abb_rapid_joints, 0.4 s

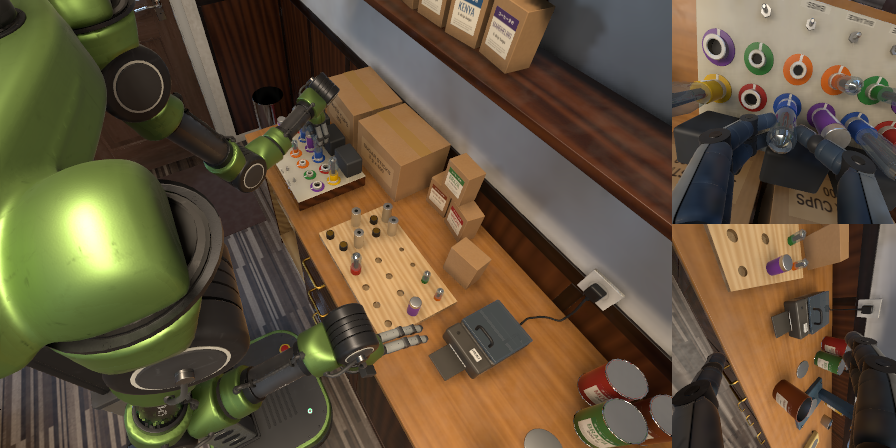R joints 5 -29 141 0 -109 0, 360 -249 206, 68 -7 -73, 73 -8 68, 126, tips 0 -75 146, 12 74 147, -12 74 147. L joints 26 20 83 -35 -90 -111, 523 502 145, 2 -5 -100, -17 98 -6, 19, tips 0 19 144, 12 -16 146, -12 -17 146. Torso joints 782. Base. Camera 160 -416 996, 25 53 -81, 90 -44 -2
T_ROB_R: MoveAbsJ [5.5,-29.2,140.7,0.0,-108.7,0.4], vmax, fine, tool0;
T_ROB_R: g_MoveTo 126.1;
T_ROB_R: Set_thumb [0.0,-74.9,145.6];
T_ROB_R: Set_index [11.5,73.7,146.7];
T_ROB_R: Set_middle [-11.5,73.7,146.7];
T_ROB_L: MoveAbsJ [26.4,19.7,82.9,-34.8,-90.1,-110.5], vmax, fine, tool0;
T_ROB_L: g_MoveTo 18.8;
T_ROB_L: Set_thumb [0.0,18.9,143.5];
T_ROB_L: Set_index [11.5,-16.4,145.6];
T_ROB_L: Set_middle [-11.5,-17.4,145.9];
Set_torso [781.7];
Set_base [0.0,0.0,0.0];

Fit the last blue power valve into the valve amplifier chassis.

T_ROB_R: MoveAbsJ [5.2,-29.0,140.8,0.0,-109.1,0.7], vmax, fine, tool0;
T_ROB_R: Set_index [11.5,73.6,146.8];
T_ROB_R: Set_middle [-11.5,73.6,146.8];
T_ROB_L: MoveAbsJ [26.5,19.5,81.2,-34.8,-88.8,-109.6], vmax, fine, tool0;
T_ROB_L: g_MoveTo 3.8;
T_ROB_L: Set_thumb [0.0,-8.3,130.3];
T_ROB_L: Set_index [11.5,6.8,135.4];
T_ROB_L: Set_middle [-11.5,6.5,135.9];
Set_torso [780.8];
Set_base [0.1,0.1,0.0];
